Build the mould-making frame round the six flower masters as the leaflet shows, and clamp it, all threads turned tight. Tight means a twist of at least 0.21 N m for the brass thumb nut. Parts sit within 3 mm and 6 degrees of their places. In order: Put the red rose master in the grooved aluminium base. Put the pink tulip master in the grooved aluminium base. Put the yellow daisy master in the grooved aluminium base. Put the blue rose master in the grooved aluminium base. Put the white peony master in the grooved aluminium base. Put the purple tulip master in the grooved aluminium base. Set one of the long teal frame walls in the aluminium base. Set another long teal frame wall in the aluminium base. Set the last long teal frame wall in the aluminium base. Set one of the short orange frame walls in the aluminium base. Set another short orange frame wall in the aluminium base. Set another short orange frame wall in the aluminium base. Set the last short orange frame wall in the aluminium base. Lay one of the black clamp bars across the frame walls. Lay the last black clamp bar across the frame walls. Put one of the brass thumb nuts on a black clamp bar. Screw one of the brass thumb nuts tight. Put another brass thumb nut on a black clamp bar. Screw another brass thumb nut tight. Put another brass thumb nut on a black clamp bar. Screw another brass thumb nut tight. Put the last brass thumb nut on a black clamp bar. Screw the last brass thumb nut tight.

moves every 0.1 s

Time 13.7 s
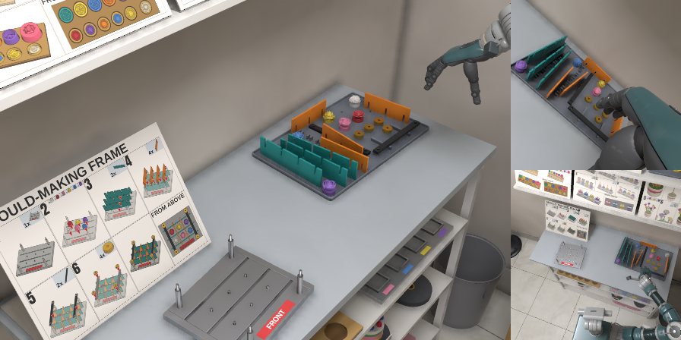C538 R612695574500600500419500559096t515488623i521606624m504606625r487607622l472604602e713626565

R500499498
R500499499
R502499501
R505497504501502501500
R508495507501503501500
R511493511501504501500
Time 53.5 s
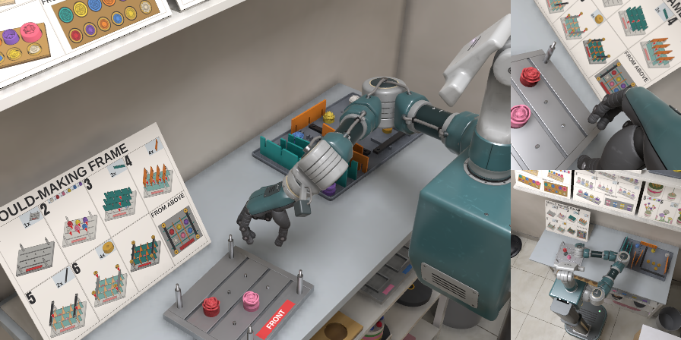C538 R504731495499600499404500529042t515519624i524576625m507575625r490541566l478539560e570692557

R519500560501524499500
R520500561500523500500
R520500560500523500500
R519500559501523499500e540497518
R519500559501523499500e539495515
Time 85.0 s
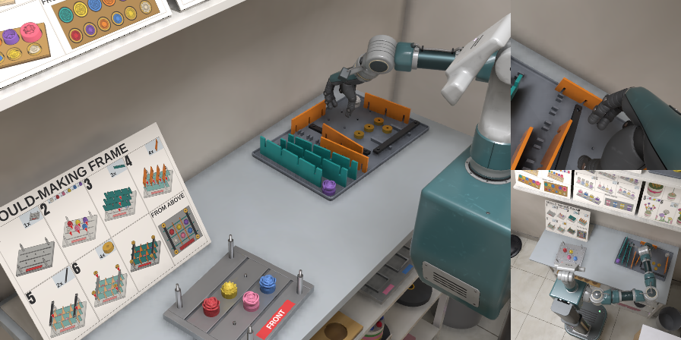C538 R556732619500600500440500580042t515518624i524575625m506575625r490541566l479539559e648680569

R522499558501509500500
R522499558501509500500
R522499558501509500500e482499506
R520501554501511500500e477498508
R519503550501512500500
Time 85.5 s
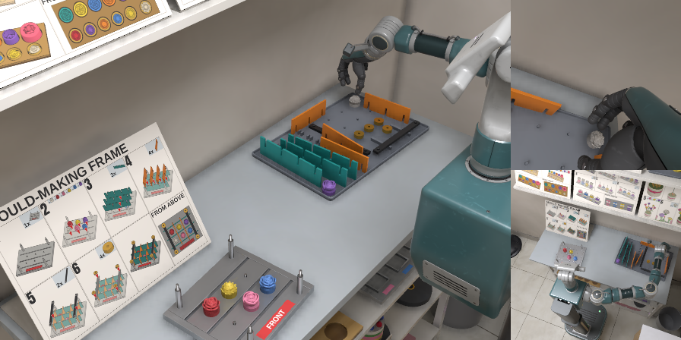C538 R568733649500600499455501589042t515518624i524575625m506575625r490541566l479539559e641679571

R516508545501509500500
R514513538
R509518523
R504519509
R501512501
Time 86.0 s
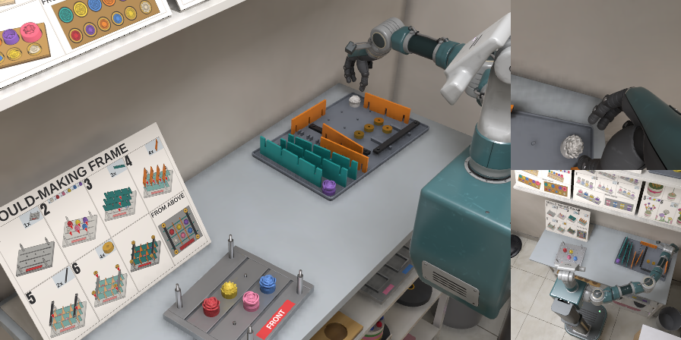C538 R573741663500600500460500592042t515518624i524575625m506575625r490541566l479539559e630683573

hold
hold
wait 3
R499498497
hold
hold
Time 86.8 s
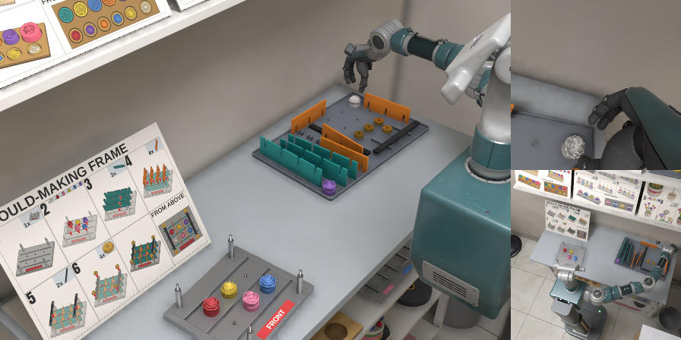C538 R572741663500600500460500592042t515518624i524575625m506575625r490541566l479539559e630684573

hold
R501508497
R501517497
R501522497
R500521498500499500500
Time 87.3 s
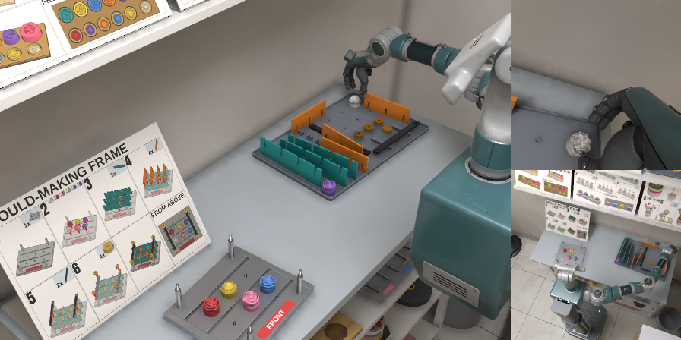C538 R573747663500600500460500592042t515518624i524575625m506575625r490541566l479539559e630686573

R500518498
R500515498
R499508497
hold
hold
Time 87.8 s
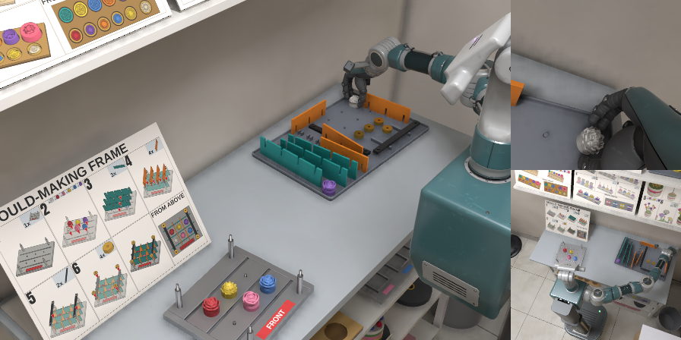C538 R572753663500600500459500591042t515518624i524575625m506575625r490541566l479539559e628689573

Rt500503500i500497500m500498500
Rt500505500i500495500m500496500
Rt500505500i500495500m500496500
Rt500504500i500495500m500496500
Rt500504500i500495500m500496500
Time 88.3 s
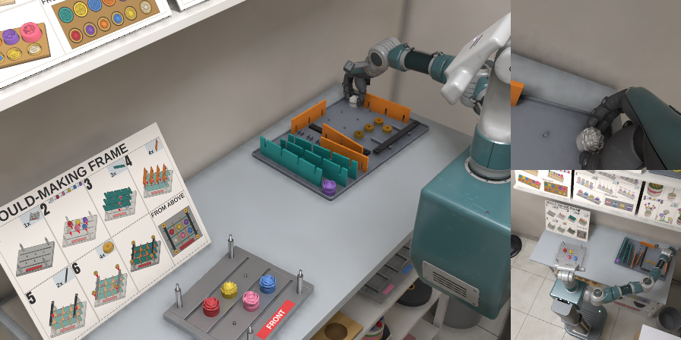C538 R572753663500600500459500591030t515524624i524569625m506570625r490541566l479539559e628689573

Ri500495500m500496500
Rt500499500i500499500m500495500
R501499498t500503499i499498499m500499499
Rt501509498i499496499m500498499r500500498l500501498
Rt501513497i499495498m500497498r500500497l501500497
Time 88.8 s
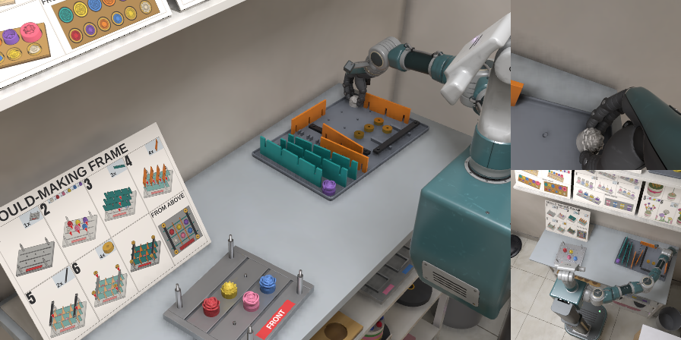C538 R573753663500600500459500591028t515525624i524567625m506568625r490541565l479539558e628689573

Ri499495499r500500497l501500497
Ri499494499m500495499r500500497l501500497
R500498498r500500497
R500494498r500500497l500500498
R500490498r500500497l500500498
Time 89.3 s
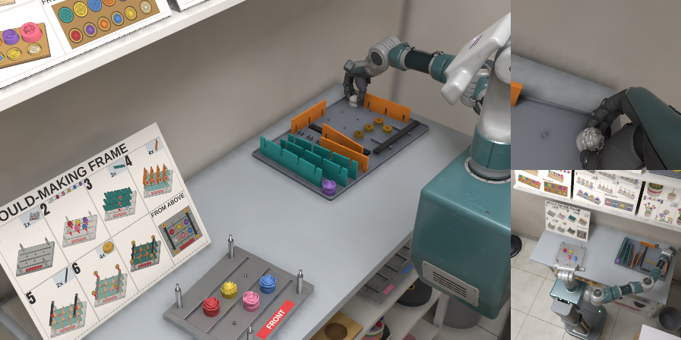C538 R573752663500600500459500591027t515526624i524566626m506568625r490540560l479539554e628689573

R500486497
R500485497r500501497l500501498
R500489498
hold
Rr499501499l500501499
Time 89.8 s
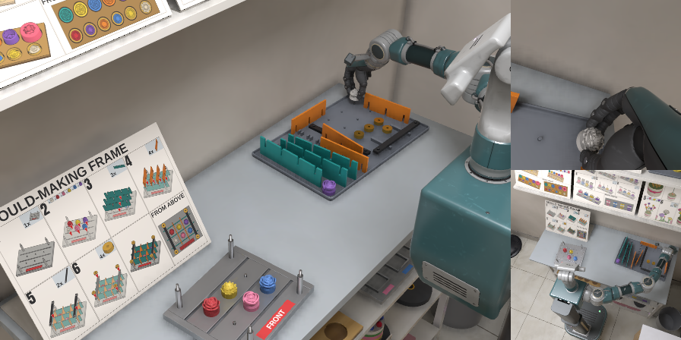C538 R572748663500600500459500591027t515526624i524566626m506568625r490541557l479540551e629687573

hold
R501497497
R501489497e498494502
R500480498
R500474498
R500474496
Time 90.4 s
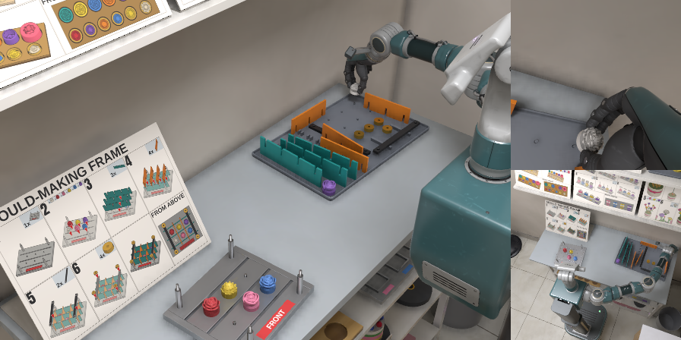C538 R573742663500600500459500591027t515526624i524566626m506568625r490542556l478541551e630684573

R497472490
R493472481
R488478470500499500500
R485486460500497500500
R481493452500490500500
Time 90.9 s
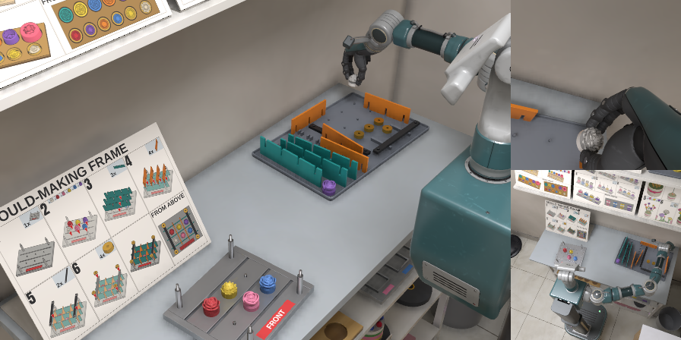C538 R568730652500600500458500591027t515526624i524566626m506568625r490542556l478541551e638680572

R479496446499484500500e521497495
R477499442499483500500e517498496
R476499440499485500500t500510498m500495498r500501499l500501500e513499496
R475500439499487500500e509501496
R475499439499488500500e505500498
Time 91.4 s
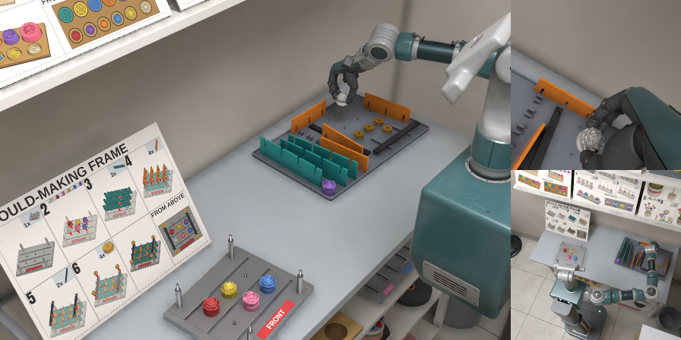C538 R556729624500600501436500577027t515525624i524566626m506568625r490543556l478542551e647679569

R476500439499488500500e502500499
R476500439500488500500e499499500
R476500439500487500500
R476499439499487500500
R476500439499488500500
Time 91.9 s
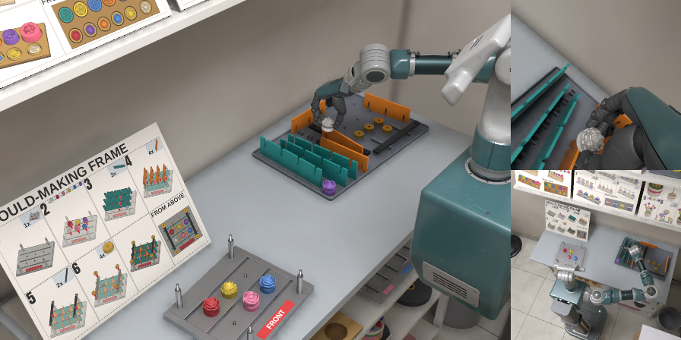C538 R544729593500600501421500561027t515525624i524566625m506568625r490543556l478542551e646679570

R475499439499488500500
R476499440499488500500
R476499440500488500500e475496505
R476500440500488500500
R476499439500488500500
